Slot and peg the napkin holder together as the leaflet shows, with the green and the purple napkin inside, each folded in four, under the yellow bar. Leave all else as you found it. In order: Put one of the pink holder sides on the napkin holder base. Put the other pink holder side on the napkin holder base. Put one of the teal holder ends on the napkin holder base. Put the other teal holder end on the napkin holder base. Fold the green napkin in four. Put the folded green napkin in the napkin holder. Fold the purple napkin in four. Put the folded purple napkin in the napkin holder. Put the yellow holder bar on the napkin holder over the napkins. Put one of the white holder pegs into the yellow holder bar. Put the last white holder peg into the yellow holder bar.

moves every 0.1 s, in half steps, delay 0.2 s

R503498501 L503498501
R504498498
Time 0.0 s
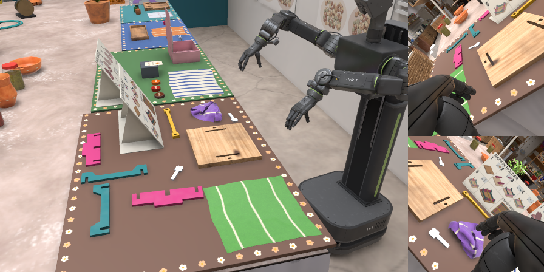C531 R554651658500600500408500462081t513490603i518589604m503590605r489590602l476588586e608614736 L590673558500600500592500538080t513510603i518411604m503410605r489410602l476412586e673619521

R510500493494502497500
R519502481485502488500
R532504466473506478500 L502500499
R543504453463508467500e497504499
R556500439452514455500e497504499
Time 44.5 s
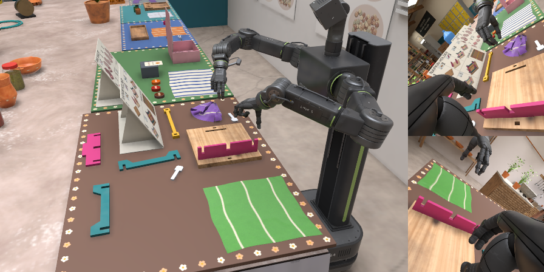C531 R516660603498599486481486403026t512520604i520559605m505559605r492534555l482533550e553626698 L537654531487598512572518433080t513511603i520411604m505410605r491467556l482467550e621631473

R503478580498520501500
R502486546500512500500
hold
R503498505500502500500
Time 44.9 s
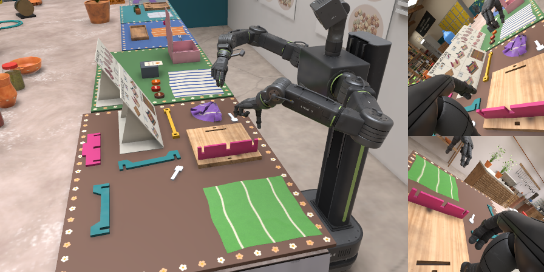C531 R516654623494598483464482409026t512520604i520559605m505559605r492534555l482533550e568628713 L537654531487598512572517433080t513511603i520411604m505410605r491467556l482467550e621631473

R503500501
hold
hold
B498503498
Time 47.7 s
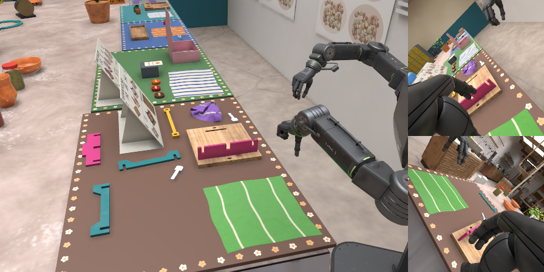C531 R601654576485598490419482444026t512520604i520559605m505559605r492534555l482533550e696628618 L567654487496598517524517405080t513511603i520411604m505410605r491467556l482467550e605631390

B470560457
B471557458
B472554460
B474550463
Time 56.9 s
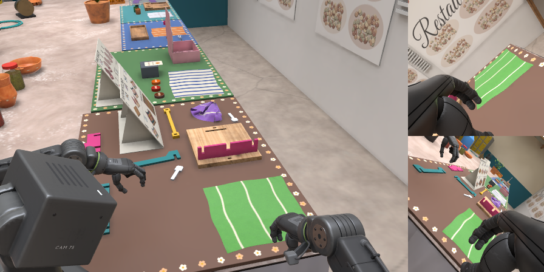C531 R541654386493598516464482592026t512520604i520559605m505559605r492534555l482533550e565628286 L440667455525596515412529462034t513483605i520437606m505437605r491467556l482467550e342636407

L423552556506460490500t500498500i500504500m500504500r500499500l501500500
L423554556508458489500t500495499i500504499m500504499
L423554556508458489500t501486496i499508498m500508498r500500498l500499498
L424554553508460489500t500498500i500502500m500501500r500501500l500499500
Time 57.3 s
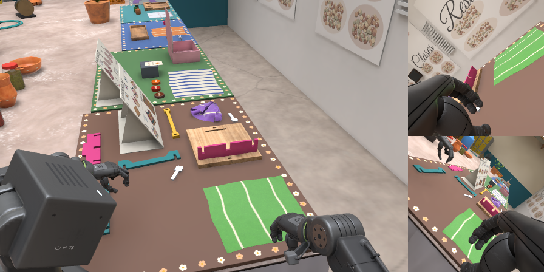C531 R541654386493598516464482592026t512520604i520559605m505559605r492534555l482533550e565628286 L429675465527594523424535445024t513478604i520441605m505442605r491466555l482467550e338636401

L426558552506460490500t501492498i500505499m500504499r500500499l500500499
Re501498502 L432560551506462490500t499508502i501497501m500496501r500500501l500500501e497518495
L445558542505470493500m500497501r500500501e503520501
L461554529504478495500l500500501
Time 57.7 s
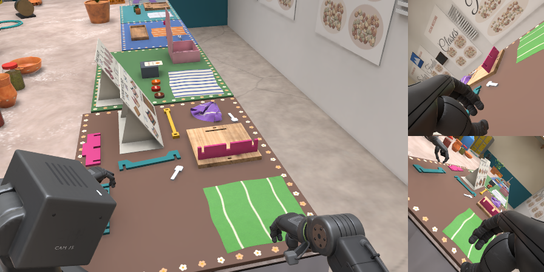C531 R541654386493598516464482592026t512520604i520559605m505559605r492534555l482533550e565628286 L415685475526591533442542430012t513471602i519446604m505446604r492466554l482467549e335637397

L480552513t500504501
L491546505
L497532499
hold
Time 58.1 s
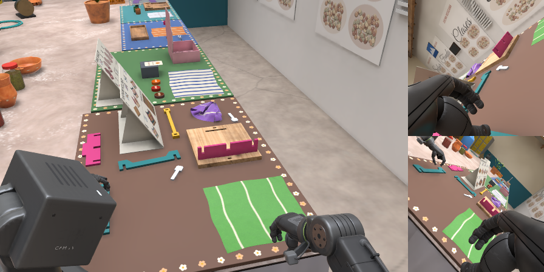C531 R541654386493598516464482592026t512520604i520559605m505559605r492534555l482533550e565628286 L409696480524589538452545425024t512479604i520443605m505442605r492466556l482467550e336640398

hold
hold
hold
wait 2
L498498501
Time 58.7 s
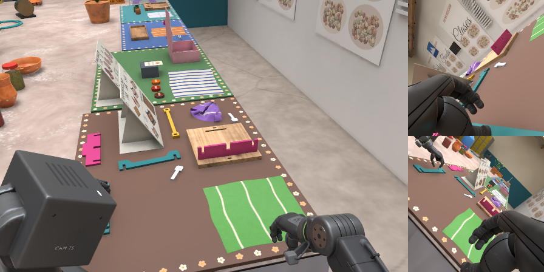C531 R541654386493598516464482592026t512520604i520559605m505559605r492534555l482533550e565628286 L409698480524589538452545425024t512479605i520443605m505442605r492466556l482467550e337640398

hold
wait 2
L500500500
L501502502
L505504504
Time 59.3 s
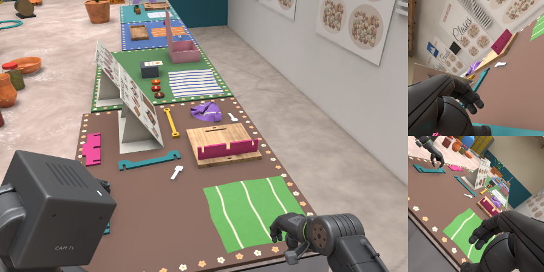C531 R541654386493598516464482592026t512520604i520559605m505559605r492534555l482533550e565628286 L409698480524589538452545425024t512479605i520443605m505442605r492466556l482467550e337640399

L505506506
L505508506
L504508507
L504508507
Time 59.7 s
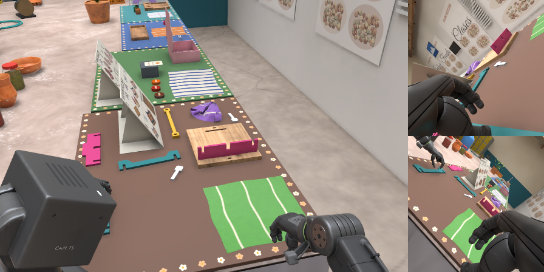C531 R541654386493598516464482592026t512520604i520559605m505559605r492534555l482533550e565628286 L409699481524589538452545425024t512479605i520443605m505442605r492466556l482467550e338640400

L504508507
L505508504
L502510504
L501512502
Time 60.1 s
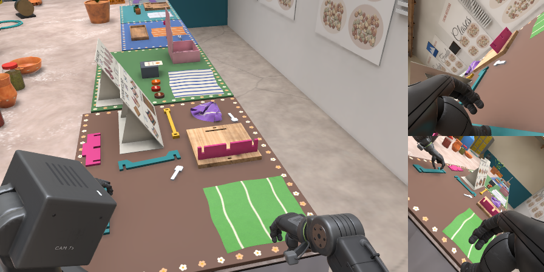C531 R541654386493598516464482592026t512520604i520559605m505559605r492534555l482533550e565628286 L410701483524589538452545425024t512479605i520443605m505442605r492466556l482467550e339640402

L500512500
L502512499
L501512497
L499512498
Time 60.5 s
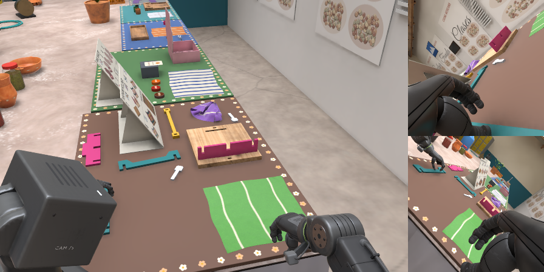C531 R541654386493598516464482592026t512520604i520559605m505559605r492534555l482533550e565628286 L410703483524589538452545425024t512479605i520443605m505442605r492466556l482467550e340640404

L499498498
hold
Lt500504501
hold
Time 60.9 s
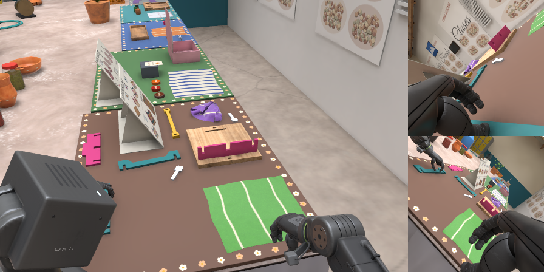C531 R541654386493598517464482592026t512520604i520559605m505559605r492534555l482533550e565628286 L410704483524589538452545425021t513477604i520443605m505442605r492466556l482467550e341640404

Lt500503500
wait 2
L499502498501500497500
L501504497t500502501
L503504496
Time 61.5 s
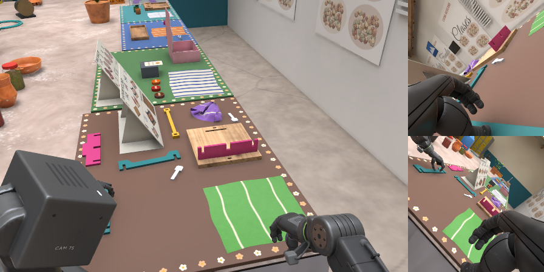C531 R541654386493598516464482592026t512520604i520559605m505559605r492534555l482533550e565628286 L410704483524589538452545425024t513479604i520443605m505442605r492466556l482467550e340640404

L507504496
L512504498
L515504499t501504501
L519502497t502505501
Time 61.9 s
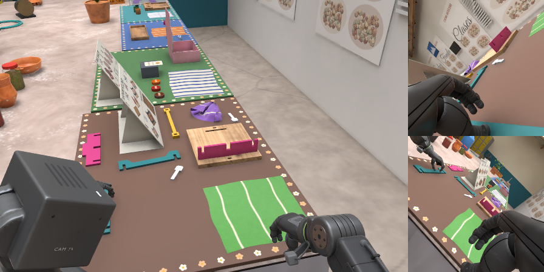C531 R541654386493598517464482592026t512520604i520559605m505559605r492534555l482533550e565628286 L411704483525589538453546425022t512478604i520443605m505442605r492466556l482467550e341640404

L522502495
L529502494t503506501
L535502493t503507501
L544504493
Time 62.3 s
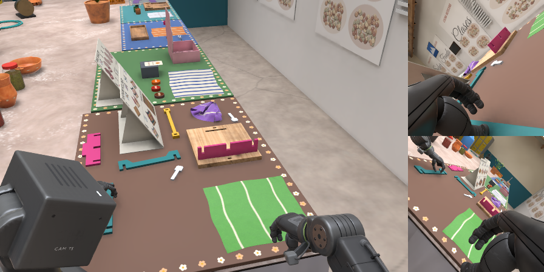C531 R541654386493598516464482592026t512520604i520559605m505559605r492534555l482533550e565628286 L414704483525589538452546425021t511477604i520443605m505442605r492466556l482467550e342640406

L551504494t504507501
L557502493
L562502493
L563502492t504508501
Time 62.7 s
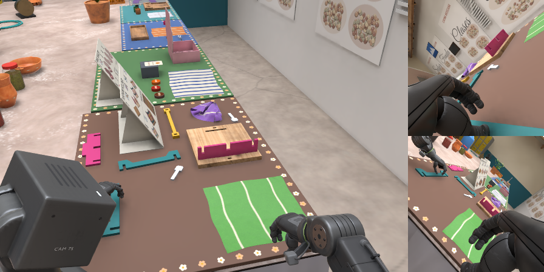C531 R541654386493598517464482592026t512520604i520559605m505559605r492534555l482533550e565628286 L421704482525589538453546425022t512477604i520443605m505442605r492466556l482467550e346639411

L563502492t503507501
L563502492t503507502
L563504492
L563504492
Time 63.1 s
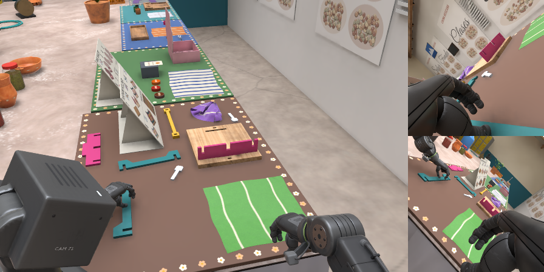C531 R541654386493598516464482592026t512520604i520559605m505559605r492534555l482533550e565628286 L432704481525589538452546425024t513479604i520443605m505442605r492466556l482467550e353639417

L562504493
L563504495
L563504495
L563504492
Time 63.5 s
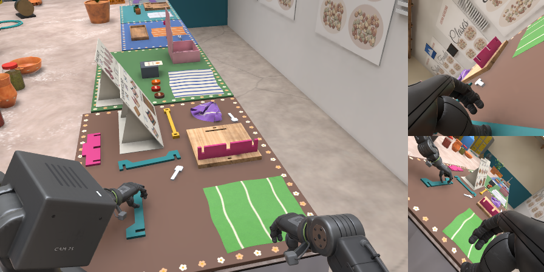C531 R541654386493598517464482592026t512520604i520559605m505559605r492534555l482533550e565628286 L441704480525589538452546425024t513479605i520443605m505442605r492466556l482467550e358639421

L563504492
L563504492
L563504495t502506500
L563504495t502505500
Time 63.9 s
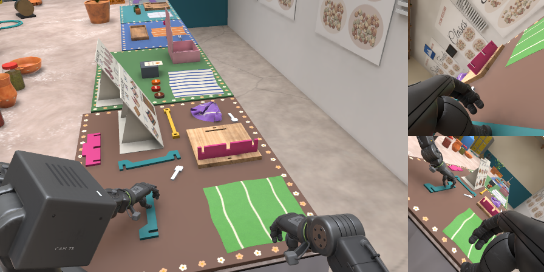C531 R541654386493598516464482592026t512520604i520559605m505559605r492534555l482533550e565628286 L452704479525589538452546425024t513479605i520443605m505442605r492466556l482467550e366640426

L562504493
L563504492
L562504493
L563504492
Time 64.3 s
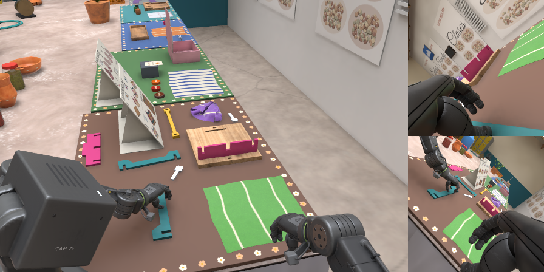C531 R541654386493598516464482592026t512520604i520559605m505559605r492534555l482533550e565628286 L464704478525589538452545425025t513480605i520443605m505442605r492466556l482467550e378641430

L562504493t502504500
L563504492
L562504493
L560502494t501504501
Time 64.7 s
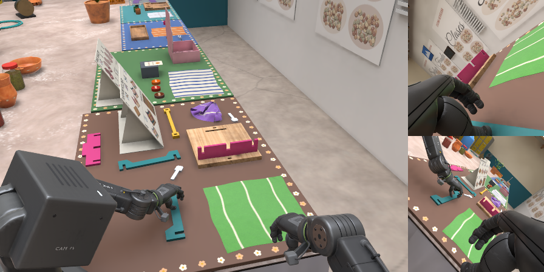C531 R541654386493598516464482592026t512520604i520559605m505559605r492534555l482533550e565628286 L475704477525589538452545425024t513480604i520443605m505442605r492466556l482467550e387642433

L554504495t501503501
L537504497
L519504497t501503501
hold
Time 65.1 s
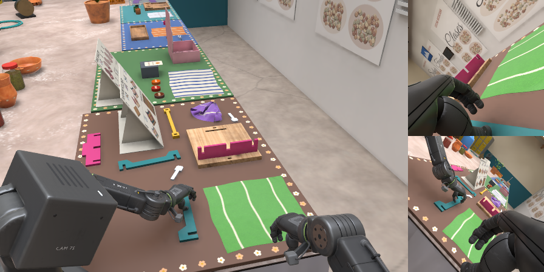C531 R541654386493598516464482592026t512520604i520559605m505559605r492534555l482533550e565628286 L484704477525589538452545425024t513480604i520443605m505442605r492466556l482467550e394643434

hold
hold
L501476497t501504501
L501450497e496470502
L499432498t500501500e492458502
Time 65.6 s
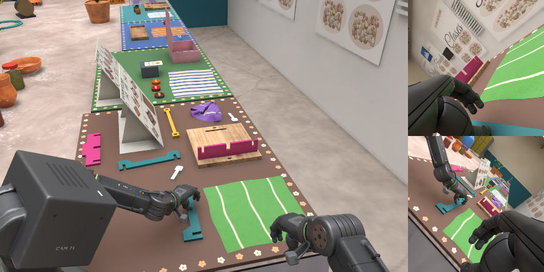C531 R541654386493598517464482592026t512520604i520559605m505559605r492534555l482533550e565628286 L486704476525589538452546425024t513479604i520443605m505442605r492466556l482467550e396643434

L496432497t499498499
L498454496t499497499
L499476498
hold
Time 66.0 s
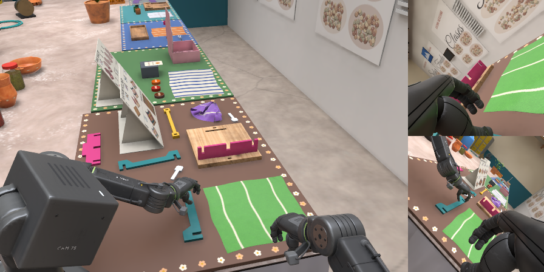C531 R541654386493598516464482592026t512520604i520559605m505559605r492534555l482533550e565628286 L487695476525589538452546425026t513481605i520443605m505442605r492466556l482467550e394638434

L498498501
hold
hold
hold
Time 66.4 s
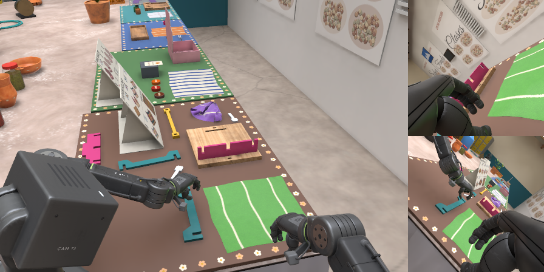C531 R541654386493598516464482592026t512520604i520559605m505559605r492534555l482533550e565628286 L487692476525589538452546425024t513480604i520443605m505442605r492466556l482467550e394636434

hold
L497500499
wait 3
Lt504498501i500496501
Lt523488498i501480500m500488503r500500504l500500501
Lt539471488i502460493m500467503r499492529l500500514
Lt539457474i502449481m499442490r495457545l494482534
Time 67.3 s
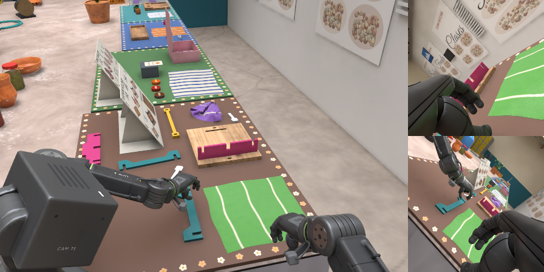C531 R541654386493598516464482592026t512520604i520559605m505559605r492534555l482533550e565628286 L486692476525589538452546425025t515479605i520440606m505442605r492466556l482467550e394636434

Lt518450464i501460480m499445480r494420526l484446530
Lt497458468m499464479r495425501l483436510
Li500492493m499485487l489449489
Lt492490492i500495495m499494494l498480489
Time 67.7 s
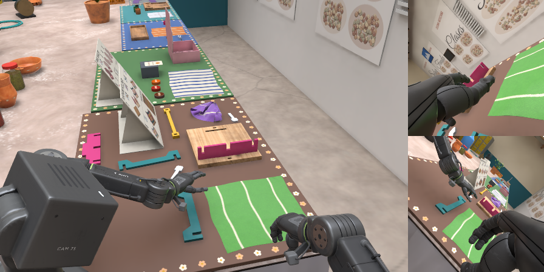C531 R541654386493598516464482592026t512520604i520559605m505559605r492534555l482533550e565628286 L486692476525589538452546425034t559431576i522386588m504381595r486409601l472434588e394636434

Lt494497500r500493494l501493494
L484494504500498500500t497499500i500498497r500495495l501496496
L460488514498494501500t498499500i500499498r500495495
L432480526496490502500i500500499l500498498
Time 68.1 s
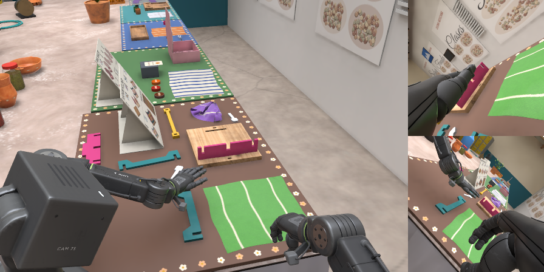C531 R541654386493598516464482592026t512520604i520559605m505559605r492534555l482533550e565628286 L486692477525589538453546425025t548413563i522380582m503371586r485381584l467399574e393636434

L406474535496486500500r500499499e434480487
L390468544494484501500
L382468546494482501500
L382466546493482504500
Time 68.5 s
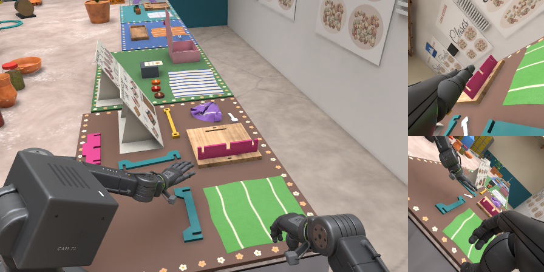C531 R541654386493598516464482592026t512520604i520559605m505559605r492534555l482533550e565628286 L474689481522590538457544421025t547413562i522380581m503371586r485378582l467397572e386634433

L380466547495482503500
L382466546495482503500e432486468
L380468547494482501500e435488466
L381472548492482502500e442492467
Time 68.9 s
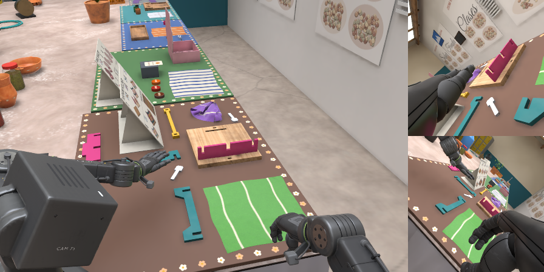C531 R541654386493598516464482592026t512520604i520559605m505559605r492534555l482533550e565628286 L451682491516592536466540415024t547413562i522380581m503371586r485379582l467397572e368631426

L379480549493480504500e450498469
L380490547493480504500
L380500547495480503500
L380514547495482503500
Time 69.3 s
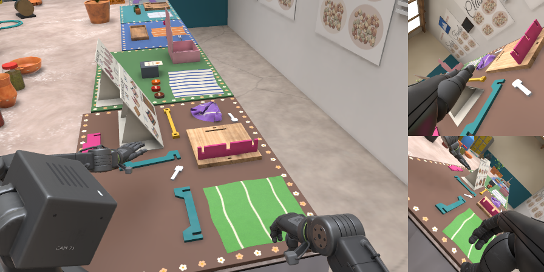C531 R541654386493598516464482592026t512520604i520559605m505559605r492534555l482533550e565628286 L430679499511593534476536410024t547413562i522380581m503371586r485379582l467397572e358631421

L383526547495482503500
L384538545495482503500
L387550543495482503500
L392556543495484503500
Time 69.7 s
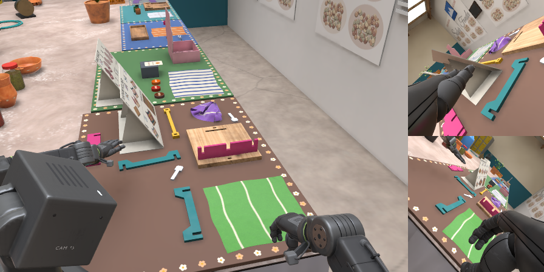C531 R541654386493598516464482592026t512520604i520559605m505559605r492534555l482533550e565628286 L409683508507595531485532406024t547413562i522380581m503371586r485379582l467397572e353633417

L393562542495484503500
L397564540496484502500
L402566537496484502500
L416564533496486502500
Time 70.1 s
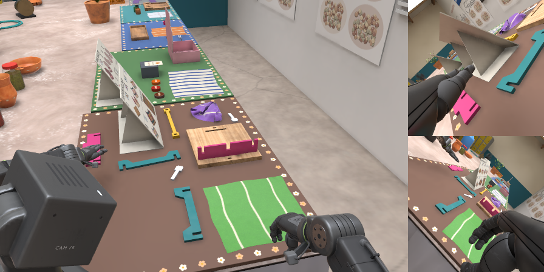C531 R541654386493598516464482592026t512520604i520559605m505559605r492534555l482533550e565628286 L392692515503596528493528404024t547413562i522380581m503371586r485379582l467397572e353635417

L436562524498490501500
L461556516498494501500
L480554506
L494542501501498502500
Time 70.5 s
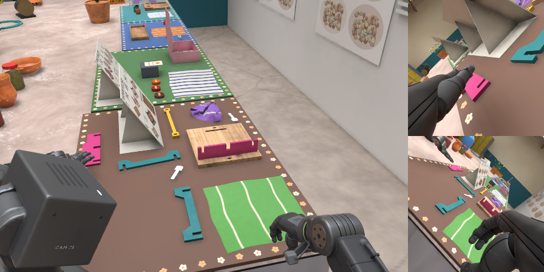C531 R541654386493598516464482592026t512520604i520559605m505559605r492534555l482533550e565628286 L378704520501597526500526403024t547413562i522380581m503371586r485379582l467397572e356638420

L499526498
hold
L501500497
hold
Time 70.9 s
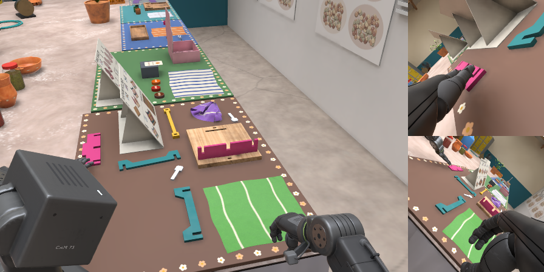C531 R541654386493598516464482592026t512520604i520559605m505559605r492534555l482533550e565628286 L376711521500597526501526403024t547413562i522380581m503371586r485379582l467397572e360641422

hold
hold
hold
L503496496
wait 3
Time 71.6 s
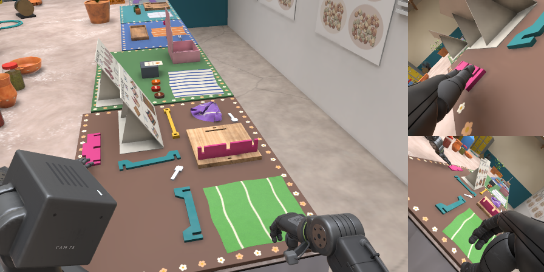C531 R541654386493598516464482592026t512520604i520559605m505559605r492534555l482533550e565628286 L377711521500597526501526403024t547413562i522380581m503371586r485379582l467397572e360642422

L500498500
L499498503
L499500507
L500502509
L501502511
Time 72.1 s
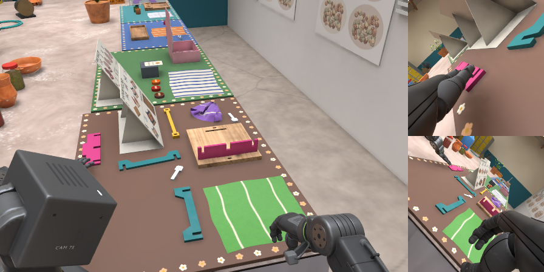C531 R541654386493598516464482592026t512520604i520559605m505559605r492534555l482533550e565628286 L377711521500597526501526403024t547413562i522380581m503371586r485379582l467397572e360642422

L501502511
L499502512
L499502512
L499502512
